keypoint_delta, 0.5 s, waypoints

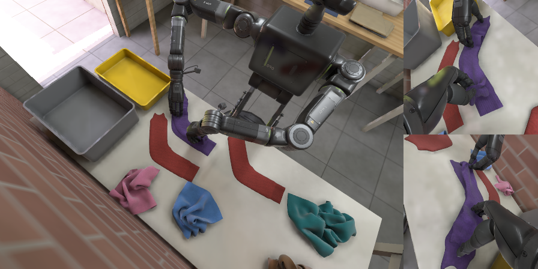R -52 875 577, 1 100 -2, 2 -2 -100, 96, tips 15 -13 123, 21 106 124, 4 106 125, -13 107 122, -28 105 102. L 54 827 373, 25 96 -16, 80 -29 -52, 0, tips 19 -47 121, 21 -61 126, 4 -54 124, -12 -52 122, -28 -54 109. Base. Camera 892, 6 90 42, 100 -7 0

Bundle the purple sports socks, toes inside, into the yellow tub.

R500500500500499501500501501t500500500i500500501m500499501r500499500l500500500 L510525497495502502495501503t500475486i498522491m501507497r500498500l500498500 B500500500
